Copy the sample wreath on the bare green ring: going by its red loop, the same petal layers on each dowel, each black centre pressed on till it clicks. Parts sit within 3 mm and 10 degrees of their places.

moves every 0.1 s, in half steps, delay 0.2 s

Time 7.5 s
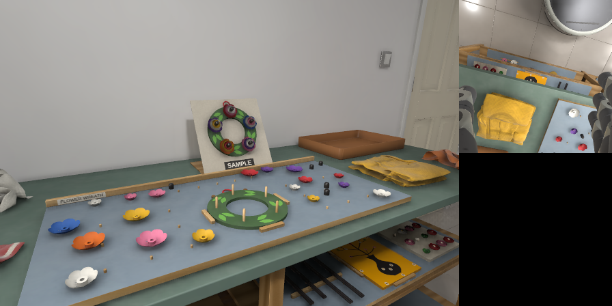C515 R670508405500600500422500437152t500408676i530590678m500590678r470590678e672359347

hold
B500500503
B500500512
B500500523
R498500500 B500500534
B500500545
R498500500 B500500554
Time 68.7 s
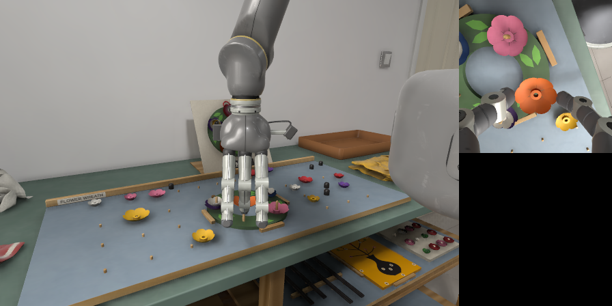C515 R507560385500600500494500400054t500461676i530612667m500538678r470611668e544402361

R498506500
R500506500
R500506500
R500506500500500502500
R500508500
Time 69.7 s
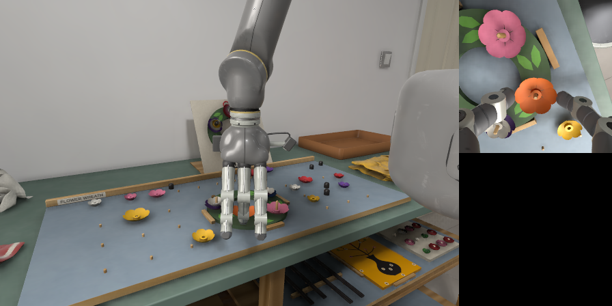C515 R507567385500600500494500400054t500461676i530612667m500538678r470611668e540407364

R500508500
hold
hold
R500500500t500502500i500499501m500496500r500505497
Rt500501500i500499500m500499500r500502499
Rt500499500i500500499m500501500r500499500
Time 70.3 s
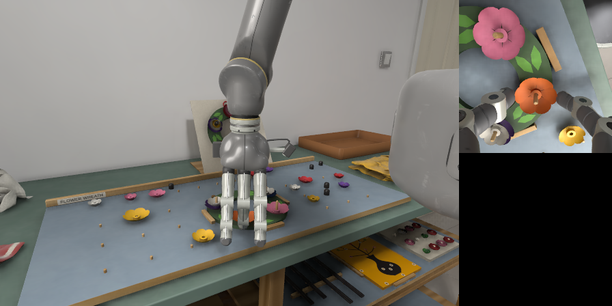C515 R507569385500600500494500400054t500461676i530612667m500538678r470611668e539408365

Rt500498500i500501499m500502500
Rt500496500m500503500r500497502
Rt500497500i500501500r500501500
Rt500497500i500502499r500503498
Ri500507495r500508494
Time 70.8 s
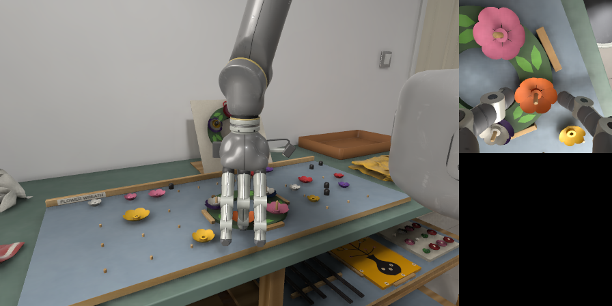C515 R507569385500600500494500400059t500458676i530612666m500541678r470610668e539408365

R500498500i500509493r500510492
R500488500500496500500i500509493r500510492
R498474498500492500500i500506495r500507494
R487462491500484500500i500504497
R472456477500476500500
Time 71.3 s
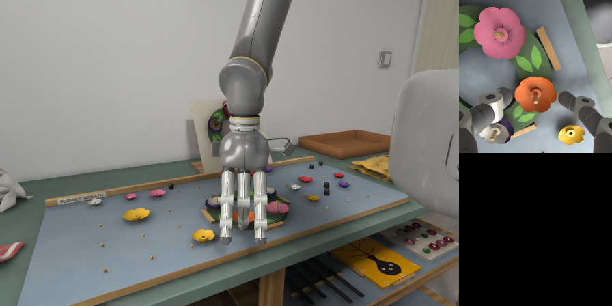C515 R507567385500600500496500400062t500456676i530621659m500542678r470622660e541406364

R445466461500472500500r500502498e481480470
R425486447500470500500e456496472
R425506445500468498500r500503497
R440516456500470498500
R464522475500478500500
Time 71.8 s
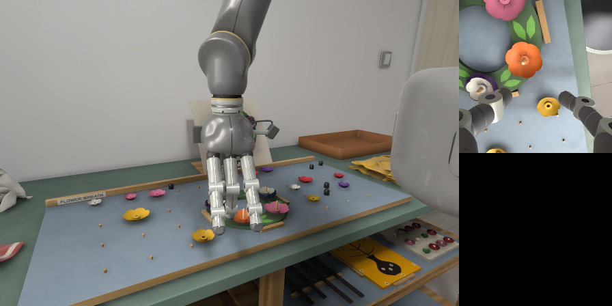C515 R491560373500600500524500403062t500456676i530624657m500542678r470622659e535403357

R485524489500486502500
R496516498500492502500
R500504500
hold
Rr500504496
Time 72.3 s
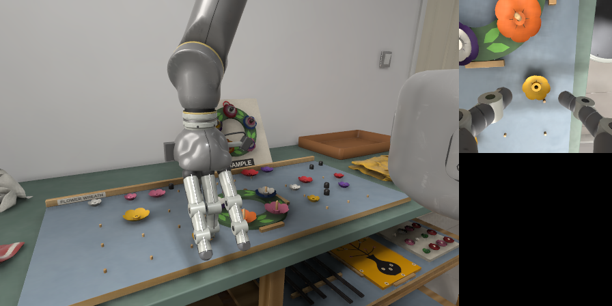C515 R486564370500600500536500407062t500456676i530624657m500542678r470622659e529407358

R500502500t500504500m500495500r500503497
R500516500t500505500
R500530498t500505500m500495500
R500532498m500496499r500502498
R500526498t500504499i500495504m500495499r500499500
R502514500t500502499i500499500m500497499r500503497
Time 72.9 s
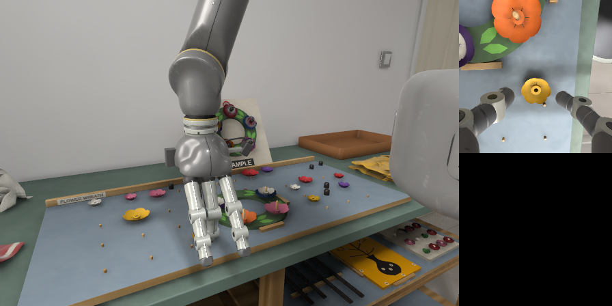C515 R486568369500600500536500407053t500460676i530624657m500537678r470621660e526410359

Rt500501500i500501499m500501500r500503497
Rr500507494
Rm500502501
Rt500503500m500497501
Rt500504500
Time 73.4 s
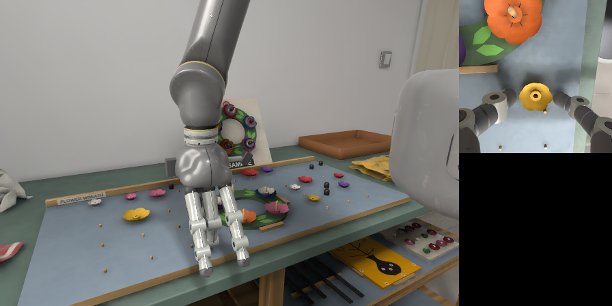C515 R486571369500600500536500407048t500463676i530624657m500534677r470621661e525411359

Rt500505500m500496500
Rt500505500m500495500
Rt500505500m500495500
Rt500501500m500497500r500499500
R500502500500500500500t500501500i500495505m500495499r500497503
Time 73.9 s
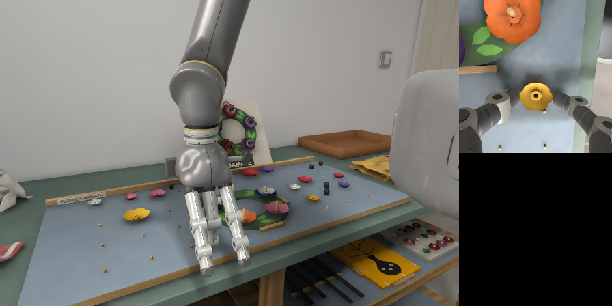C515 R486571369500600500536500407042t500467676i530625657m500533678r470625657e525411360

R500496500t500503499i500493506m500494498r500495504
R500486502500504500500i500493506m500494499r500493506
R500472502500512500500i500495504r500495504
R504458502500518500500i500495504r500499500
R517448512500522500500
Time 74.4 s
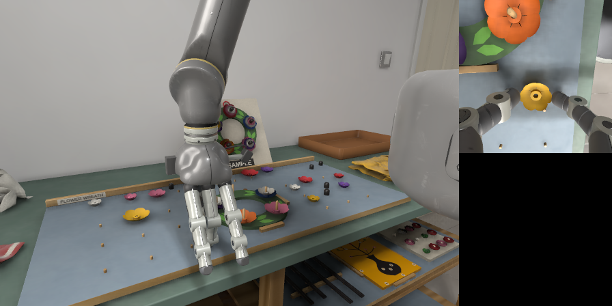C515 R486568369500600500532500405041t500468676i530618663m500532678r470615665e527409359

R532446523500524500500
R554462541500526500500
R571482553500528500500
R570496551498526500500
R560506542498522500500
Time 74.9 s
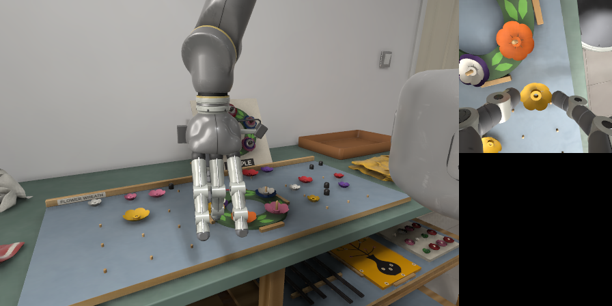C515 R496557376500600500511501401041t500468676i530614666m500532678r470611668e540400357

R538516528500516498500
R517520514500512498500
R506512505
hold
R502500500502500500500
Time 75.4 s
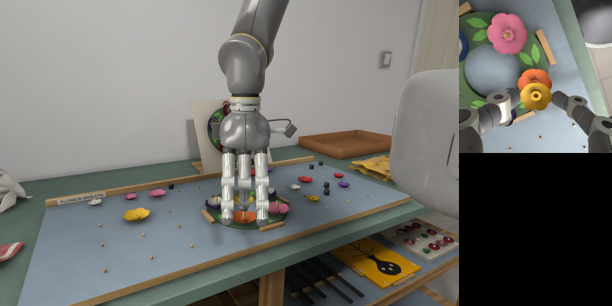C515 R507560385500600499494499400041t500468676i530614666m500532678r470611668e544402361

hold
hold
R498504500
R498508500
R498508500
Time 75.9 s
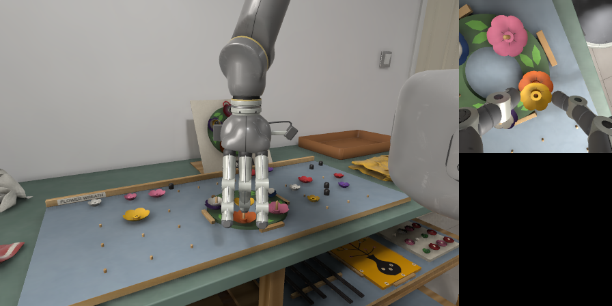C515 R507560385500600500494500400041t500468676i530614666m500532678r470611668e544402361

R500506500
R500506500
R500506500
R500506500
R500506500
